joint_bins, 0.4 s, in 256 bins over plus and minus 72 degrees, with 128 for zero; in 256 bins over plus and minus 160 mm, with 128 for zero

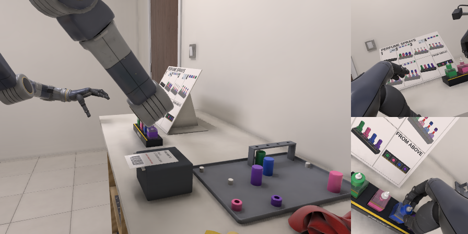R joints 19 40 -66 88 -1 -105 87, 515 -125 916, 0 0 -100, 70 -71 0, 12, tips 10 33 123, 24 61 125, 7 60 124, -10 42 56, -22 42 51. L joints 16 43 25 35 65 -91 -84, 604 199 929, 16 -73 -66, -57 48 -66, 96, tips 15 12 123, 21 -106 124, 4 -106 125, -13 -107 122, -28 -104 102. Torso joints 654. Base. Camera -263 -584 1149, 89 39 -24, 41 -91 1

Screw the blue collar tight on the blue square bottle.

128 129 128 128 128 127 128 32 119 115 132 130 135 130 128 134 131 128 127 129 128 128 128 128 128 128 128 128 128 128 255 128 128 128 128 128 128 128 128 128 128 128 128 128 128 128 128 128 128 128
